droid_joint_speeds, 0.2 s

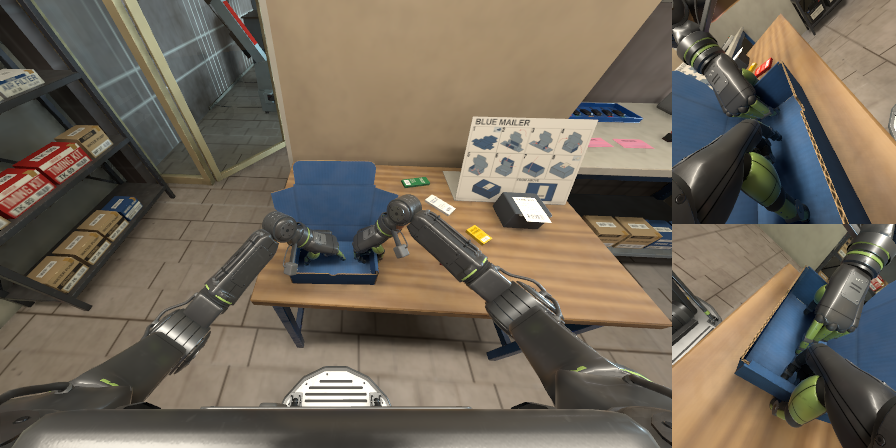R joints 40 26 -48 87 63 -82 -46, 458 -103 20, -2 -21 -98, 6 98 -21, 15, tips 15 24 124, 16 64 124, 6 44 69, -10 41 64, -21 39 57. L joints 29 17 -38 91 53 -72 -48, 461 30 14, 12 1 -99, -14 99 -1, 71, tips 15 13 122, 15 -102 125, 6 -44 74, -10 -40 66, -21 -39 60. Torso joints 458. Base. Head 0 50. Camera 97 -1 623, 64 0 -77, 0 -100 0

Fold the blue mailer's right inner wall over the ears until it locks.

[0.00, -0.01, 0.00, -0.01, 0.00, 0.00, 0.00, 0.80, 0.000, 0.000, 0.000, -0.006, 0.020, 0.004, 0.000, -0.002, 0.011, 0.000, -0.004, 0.005, -0.002, 0.001, 0.006, 0.00, 0.00, 0.00, 0.00, 0.00, 0.00, 0.00, 0.42, 0.000, 0.000, 0.000, -0.001, -0.005, 0.000, 0.000, 0.000, 0.000, 0.000, 0.000, 0.000, 0.000, 0.000, 0.000, 0.000, 0.000, 0.000, 0.00, 0.00, 0.00]
